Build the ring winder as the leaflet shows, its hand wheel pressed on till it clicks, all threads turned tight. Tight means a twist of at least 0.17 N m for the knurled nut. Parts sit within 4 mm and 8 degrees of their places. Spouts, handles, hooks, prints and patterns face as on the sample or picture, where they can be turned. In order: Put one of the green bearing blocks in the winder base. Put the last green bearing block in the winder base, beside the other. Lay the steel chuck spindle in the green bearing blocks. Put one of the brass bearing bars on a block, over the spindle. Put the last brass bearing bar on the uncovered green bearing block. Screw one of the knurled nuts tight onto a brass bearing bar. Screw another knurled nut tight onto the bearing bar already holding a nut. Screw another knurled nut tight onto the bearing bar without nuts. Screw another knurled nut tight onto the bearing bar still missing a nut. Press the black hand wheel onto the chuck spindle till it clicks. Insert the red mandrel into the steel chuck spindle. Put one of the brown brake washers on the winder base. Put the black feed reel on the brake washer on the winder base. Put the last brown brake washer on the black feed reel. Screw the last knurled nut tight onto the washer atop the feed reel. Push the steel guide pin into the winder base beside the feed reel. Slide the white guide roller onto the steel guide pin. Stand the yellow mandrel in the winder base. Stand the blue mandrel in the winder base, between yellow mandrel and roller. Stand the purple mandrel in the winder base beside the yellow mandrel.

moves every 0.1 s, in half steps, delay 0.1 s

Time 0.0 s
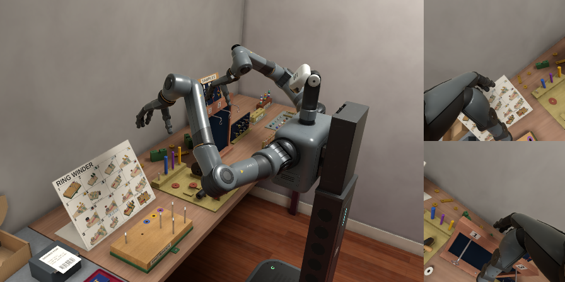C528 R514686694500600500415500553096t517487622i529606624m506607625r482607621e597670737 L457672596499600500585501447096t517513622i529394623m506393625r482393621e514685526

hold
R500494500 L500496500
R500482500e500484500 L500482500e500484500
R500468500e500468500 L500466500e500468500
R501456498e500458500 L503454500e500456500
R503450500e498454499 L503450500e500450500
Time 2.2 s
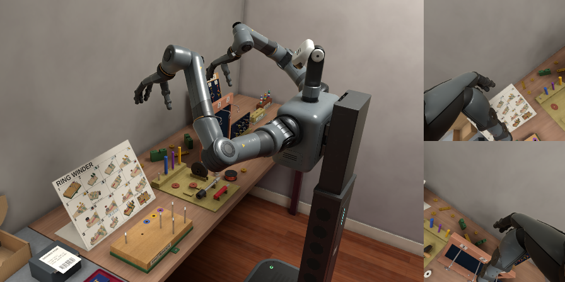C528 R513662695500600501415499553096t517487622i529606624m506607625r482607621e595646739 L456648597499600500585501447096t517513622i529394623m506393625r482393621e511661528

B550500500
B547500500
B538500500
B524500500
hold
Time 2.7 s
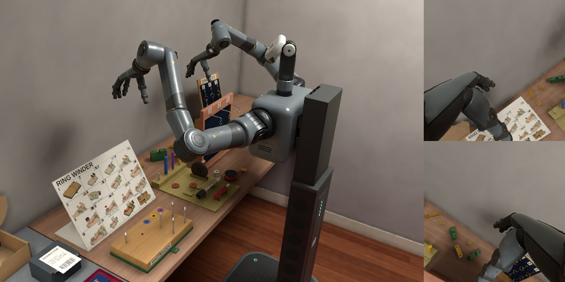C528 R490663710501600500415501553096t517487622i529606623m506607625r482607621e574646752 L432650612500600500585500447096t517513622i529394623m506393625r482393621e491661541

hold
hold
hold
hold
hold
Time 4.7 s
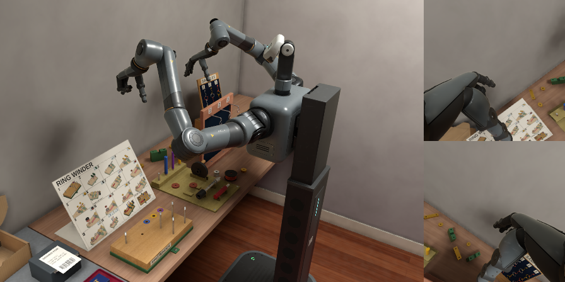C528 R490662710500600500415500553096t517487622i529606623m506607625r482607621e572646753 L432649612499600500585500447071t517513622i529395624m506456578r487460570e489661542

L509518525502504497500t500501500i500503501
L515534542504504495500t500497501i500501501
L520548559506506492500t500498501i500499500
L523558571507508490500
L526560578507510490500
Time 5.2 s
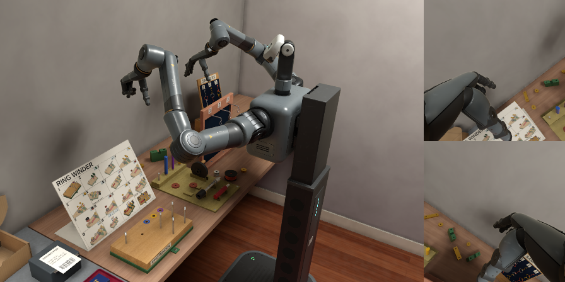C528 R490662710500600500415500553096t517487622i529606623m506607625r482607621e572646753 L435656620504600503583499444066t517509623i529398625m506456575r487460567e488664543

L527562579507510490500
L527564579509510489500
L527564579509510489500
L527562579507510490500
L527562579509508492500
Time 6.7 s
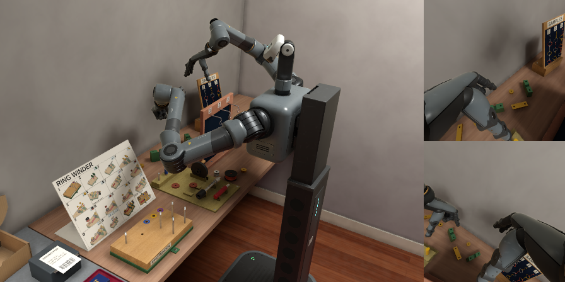C528 R490662710500600500415500553096t517487622i529606623m506607625r482607621e572646753 L459709687535592518562491422063t517509623i528403626m506456575r487460567e474694575

L526564578507510490500
L526564578509508492500
L525564580509508492500
L525564580509508489500
L526566578509508489500
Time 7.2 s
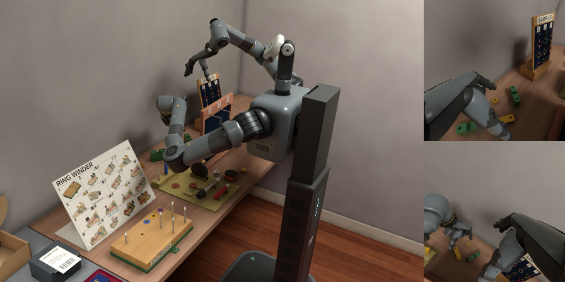C528 R490662710500600500415500553096t517487622i529606623m506607625r482607621e572646753 L467727709545587520554491416063t517509623i528403626m506456575r487460567e476704592

L526566578509508492500
L524562577509508492500
L522556570507508490500
L518548559506506492500
L511534539505502496500
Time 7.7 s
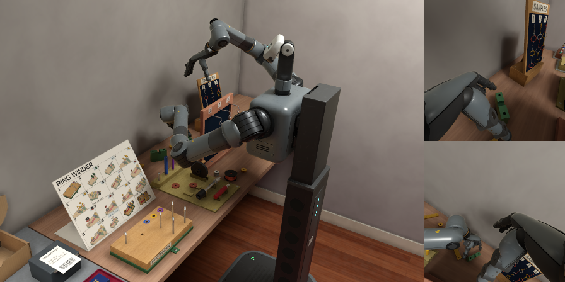C528 R490662710500600500415500553096t517487622i529606623m506607625r482607621e572646753 L475744731556581521545492411063t517509623i528403626m506456575r487460567e483709611

L506520522504500498500
L501508508
L499502502500500500500
hold
hold
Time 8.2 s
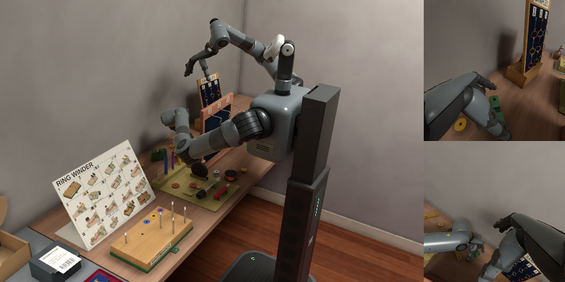C528 R490662710500600500415500553096t517487622i529606623m506607625r482607621e572646753 L477749737558579522543493410063t517509623i528403626m506456575r487460567e485710618

L498508499
L498518496
L500524497
L500526500
L500524500
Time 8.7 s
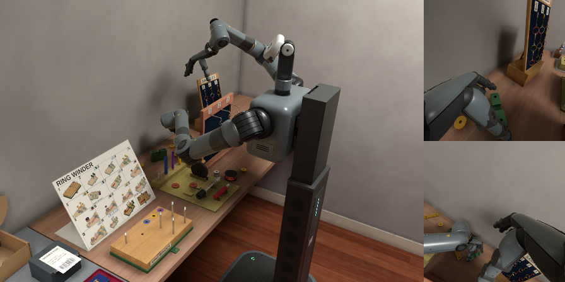C528 R490662710500600500415500553096t517487622i529606623m506607625r482607621e572646753 L476752737558579521543493410063t517509623i528403626m506456575r487460567e486711618

L498520499
L500512500
hold
Li501496499
Lt500495501i501495499
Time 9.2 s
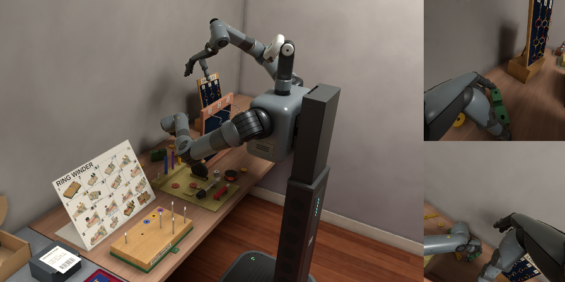C528 R490662710500600500415500553096t517487622i529606623m506607625r482607621e572646753 L476756737558579522543493410063t517509623i528402626m506456575r487460567e487712619

Lt500493501
Lt500494500
Lt500496500i500499500
Lt500497500
Lt500496500
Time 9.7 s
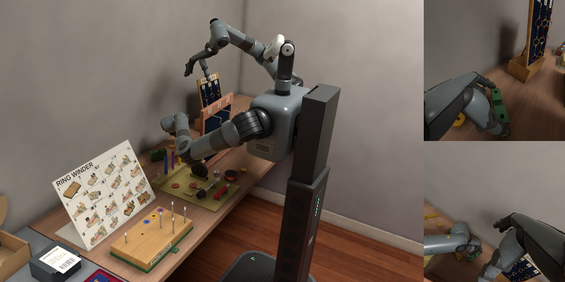C528 R490662710500600500415500553096t517487622i529606623m506607625r482607621e572646753 L476757737558579522543493410058t517502624i529399625m506456575r487460567e487712619

Li500499500
Lt500501500i501500500
Lt500496501i500506502m500500499r500499499
Lt500488501i499514503m500500497r500500497
Lt500480500i498521503
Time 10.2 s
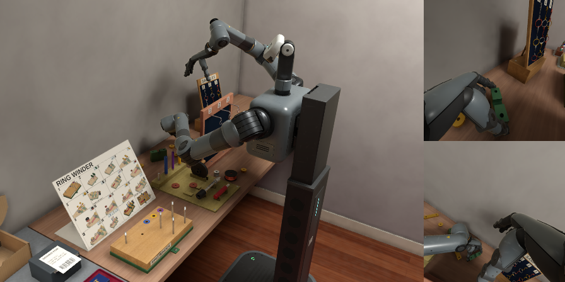C528 R490662710500600500415500553096t517487622i529606623m506607625r482607621e572646753 L476757737558579522543493410054t517499624i528401626m506456575r487460566e487712619

Li499518502m500500497r500500497
Lt501481500i499517502m500500497r500500497
Lm500500497r500500497
Lt502480500i499515502m500500497r500500497
Lm500500497r500500497
hold
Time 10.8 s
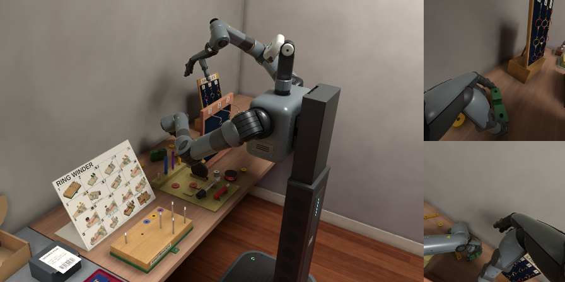C528 R490662710500600500415500553096t517487622i529606623m506607625r482607621e572646753 L476756737558579521543493410051t516497624i528404626m506456569r487460561e487712619

L500498500t502481500m500500497r500499498
L500488500
L498472496m500500497r500499498
L494450478502498501500
L491436455502494501500e474494442
L487434432500490500500t504481500m500499499r500499499
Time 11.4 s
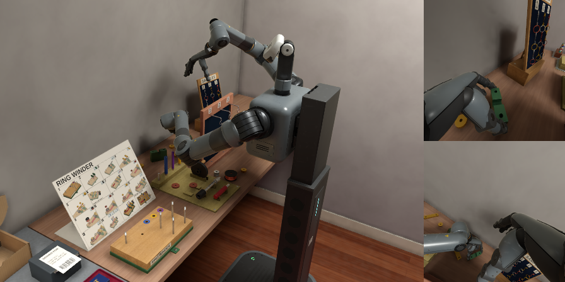C528 R489662710500600500415500553096t517487622i529606623m506607625r482607621e572646753 L476751735557579522544493410051t515497624i528404626m506456564r487459557e486711616

L482436415498490499500
L478440410501490498500
L478442410501490498500
L480442409498492499500
L480440409498492499500
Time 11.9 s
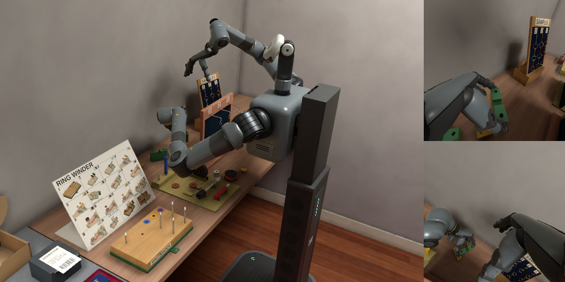C528 R489662710500600500415500553096t517487622i529606623m506607625r482607621e572646753 L470732711554579529554494416051t516497624i528404626m506455563r486458556e480709587

L480440409501492498500
L480440409501492498500
L480440409498490499500
L480440409498490499500
L478440410500492500500
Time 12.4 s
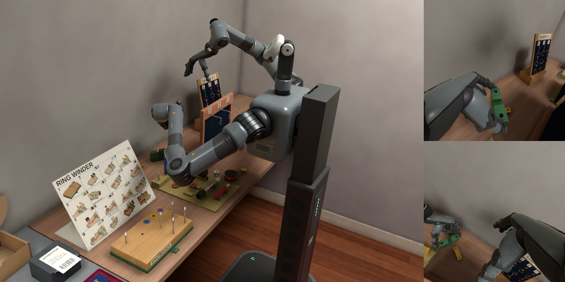C528 R489662710500600500415500553096t517487622i529606623m506607625r482607621e572646753 L465718688552579533561494421051t516497624i528404626m506455563r486458556e482704569

L478442410500492500500e520456425
L478440407500490497500
L478440407500490497500
L478442407500492500500
L482446405500492500500
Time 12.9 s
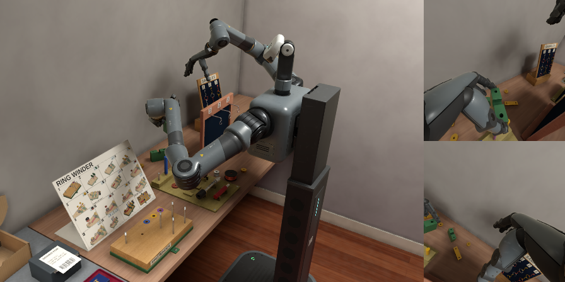C528 R489662710500600500415500553096t517487622i529606623m506607625r482607621e572646753 L459702663549578538568493427051t516497624i528404626m506455563r486458556e488693548

L486458401500490500500
L491474394500490497500
L497494389500490497500
L504510390500490500500t504481500r500499500
L509524393500490500500
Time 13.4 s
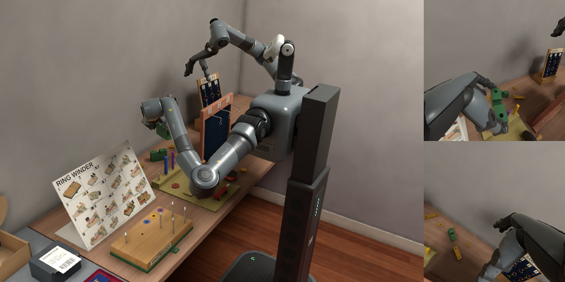C528 R490662710500600500415500553096t517487622i529606623m506607625r482607621e572646753 L456694636545578543575493434051t516497624i528404626m506455563r486458556e504693534

L512534393498490499500
L515538395498490499500
L515538395500490500500
L513536394501490498500
L515536395500490497500
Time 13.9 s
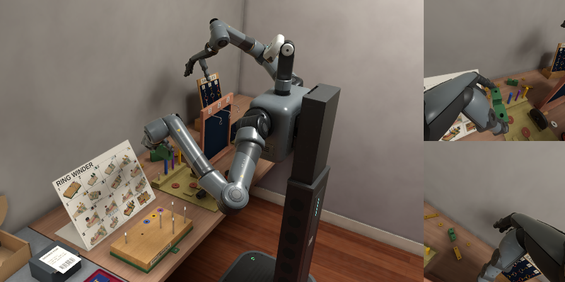C528 R490662710500600500415500553096t517487622i529606623m506607625r482607621e572646753 L460702608540578547581494442051t517497624i528404626m506455563r486457556e529706529

L515538395498490499500
L513540394500492500500
L515538395500492500500
L516538394500490500500
L515538395501490498500
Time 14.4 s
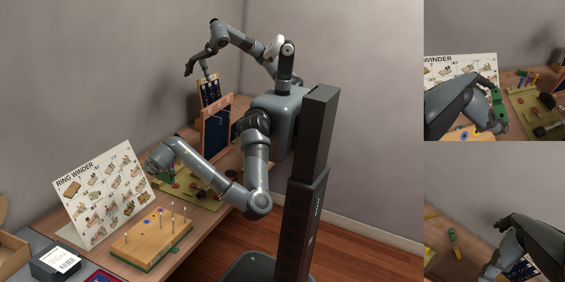C528 R490662710500600500415500553096t517487622i529606623m506607625r482607621e572646753 L463713580536578551586493449051t517497624i528404626m506455563r486457556e548711530

L515536398500490497500
L515534405498490499500
L514530417499492502500
L510520442500494500500
L507512465
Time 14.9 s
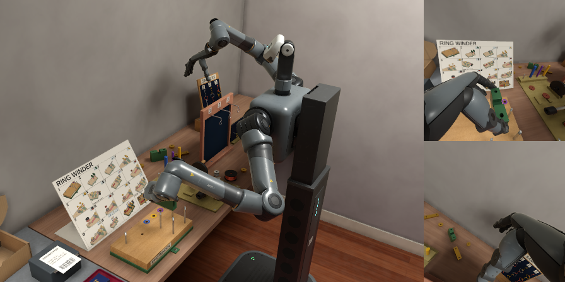C528 R490662710500600500415500553096t517487622i529606623m506607625r482607621e572646753 L467723552531578555591493458051t517497624i528404626m506455563r486457556e558711532

L502504484
hold
hold
hold
hold
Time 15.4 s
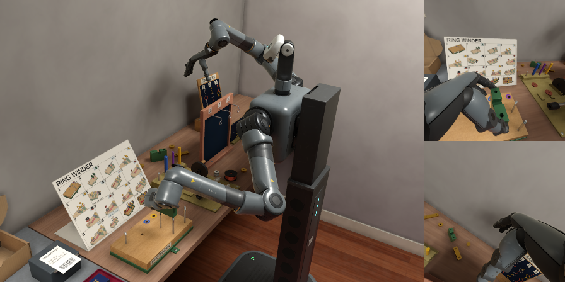C528 R489662710500600500415500553096t517487622i529606623m506607625r482607621e572646753 L468724549531578555591493459051t517497624i528404626m506455563r486457556e558711532

hold
L502502501499500502500
L504506501
L506508499499500502500
L503508500
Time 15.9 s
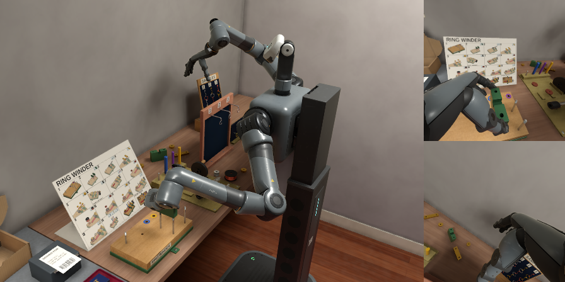C528 R490662710500600500415500553096t517487622i529606623m506607625r482607621e572646753 L468725549530578554591493459051t517497624i528404626m506455563r486457556e558711532

L500510500
L500510500
L500510500
L500510500
L500510500
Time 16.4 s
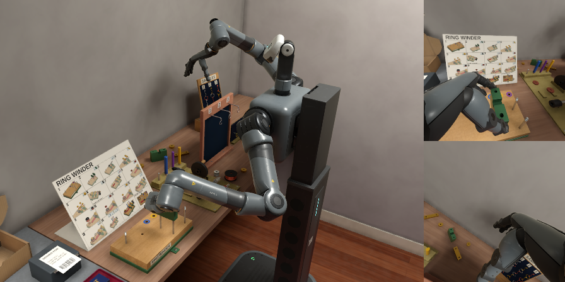C528 R489662710500600500415500553096t517487622i529606623m506607625r482607621e572646753 L468729549530579554591494459051t517497624i528404626m506455563r486457556e559712533

L500510500
L500508500
L500508500
L502510501
L502510501
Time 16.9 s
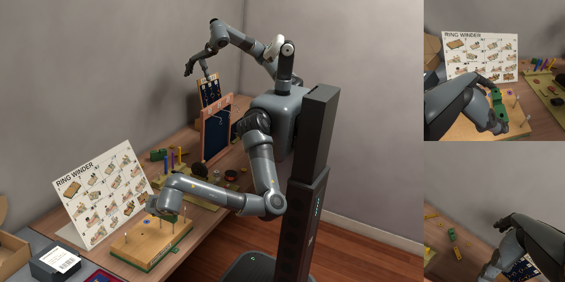C528 R489662710500600500415500553096t517487622i529606623m506607625r482607621e572646753 L468732549530579554591494458051t517497624i528404626m506455563r486457556e559713533

L500510500
L500510500
L500510500
L500508500
L500508500
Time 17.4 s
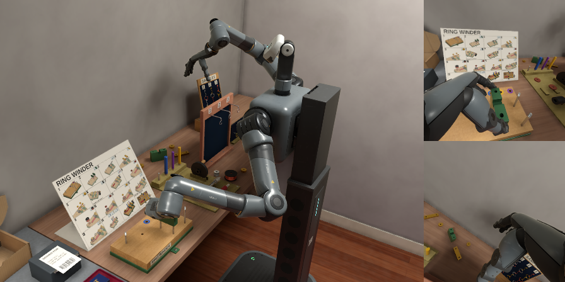C528 R489662710500600500415500553096t517487622i529606623m506607625r482607621e572646753 L468735549530579554591494459051t517497624i528404626m506455563r486457556e560714534

L500510500
L500510500i499515502
L500510500
L500510500
L502510501
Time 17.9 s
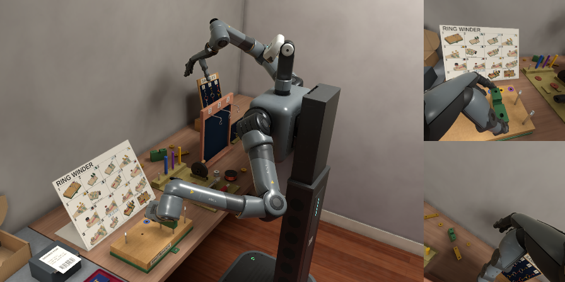C528 R490662710500600500415500553096t517487622i529606623m506607625r482607621e572646753 L468738549530579554591493459051t517497624i528404626m506455563r486457556e560715535

L503510500
L501508498
L500508500
L500510500
L500510500
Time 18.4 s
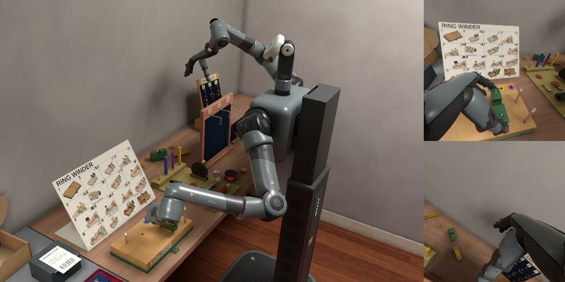C528 R490662710500600500415500553096t517487622i529606623m506607625r482607621e572646753 L468741549530579554591494458051t517497624i528404626m506455563r486457556e560715536

L500510500
L500510500
L500510500
L500510500
L500510500
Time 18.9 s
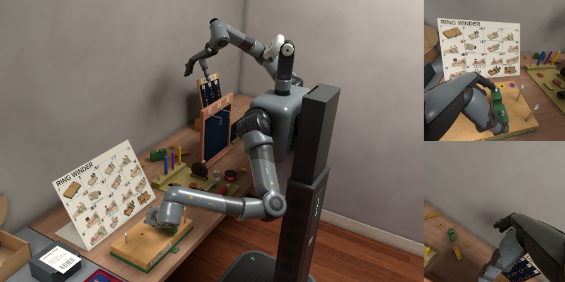C528 R490662710500600500415500553096t517487622i529606623m506607625r482607621e572646753 L468744549530579554591494459051t517497624i528404626m506455563r486457556e560716536

L500508500
L500508500
hold
L500498500t502480500i499514502
hold
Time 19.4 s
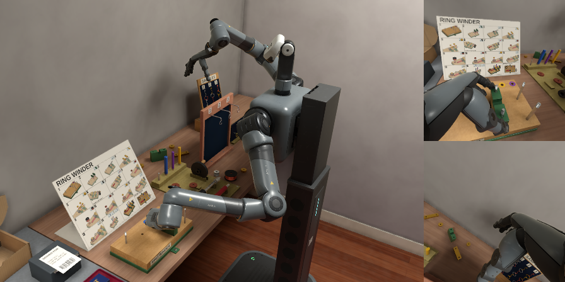C528 R490662710500600500415500553096t517487622i529606623m506607625r482607621e572646753 L468746549530579554591494458051t517497624i528404626m506455563r486457556e560717537

hold
hold
hold
hold
L500500500t502484500i499512501
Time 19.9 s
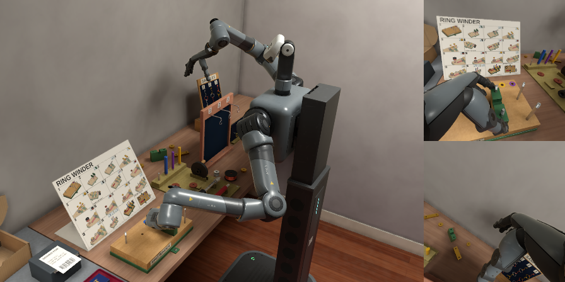C528 R490662710500600500415500553096t517487622i529606623m506607625r482607621e572646753 L468746549530579554591494458051t517497624i528404626m506455563r486457556e560717537

Lt501494501i500504501
Lt500501500i500499500
Lt500501500i500499500
Lt500502500i500499500
Lt500502500i500499500
Lt500502500i500498499
hold
Lt500503500m500500502r500501502
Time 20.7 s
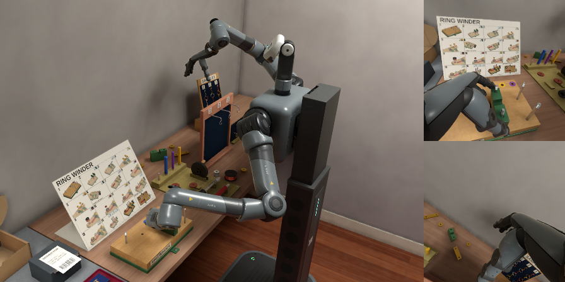C528 R490662710500600500415500553096t517487622i529606623m506607625r482607621e572646753 L468746549530579554591494459057t516501624i528401625m506455563r486457556e560717537

Lt500506500i500498500m500501506r500501505
Lt501506499m500502507r500501505
Lt501504499i500500501m500501507r500501505
Lm500500506r500501505
L500490500t500501500r500501504
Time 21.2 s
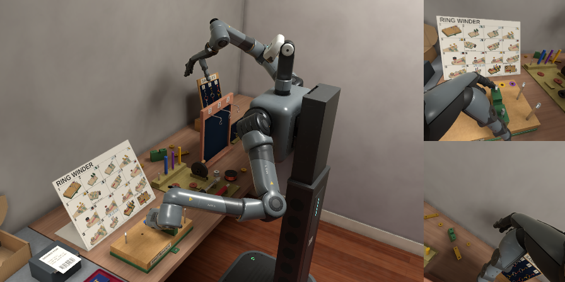C528 R490662710500600500415500553096t517487622i529606623m506607625r482607621e572646753 L468746549530579554591494459064t517508623i529398625m506457571r487459562e560717537

L500478500i500499500r500501503
L502460501
L502446501
L500452500
L500468500
